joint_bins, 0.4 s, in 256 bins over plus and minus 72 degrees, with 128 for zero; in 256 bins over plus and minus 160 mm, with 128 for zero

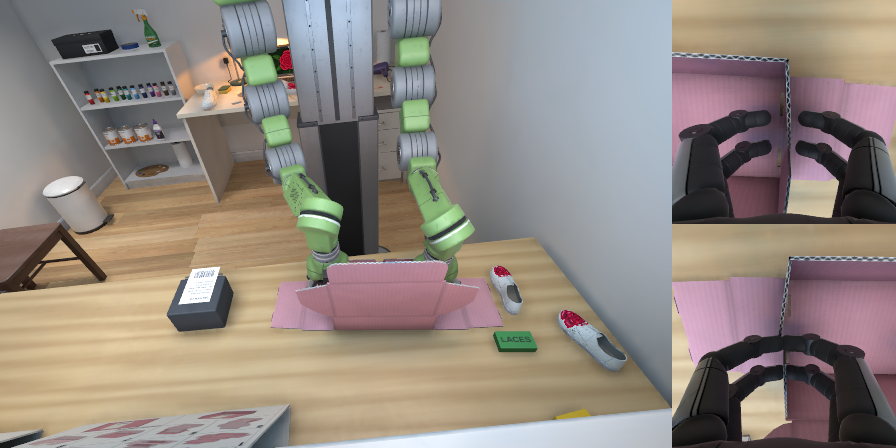R joints -17 11 18 74 54 -138 -16, 490 -64 57, -8 0 -100, 7 100 0, 0, tips 19 -6 128, 18 4 129, -18 8 130, -18 -7 130. L joints -4 14 16 67 55 -142 -36, 491 172 35, -22 1 -98, 8 100 0, 26, tips 19 21 131, 18 -21 131, -18 -21 131, -18 21 131. Torso joints 722. Base. Camera 983 -28 683, -77 -1 -64, 6 99 -9

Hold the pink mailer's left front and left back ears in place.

128 128 128 128 128 128 128 0 128 128 128 128 128 128 128 128 128 128 128 128 128 119 127 145 114 148 113 52 128 128 128 128 128 128 128 128 128 128 128 128 128 128 128 128
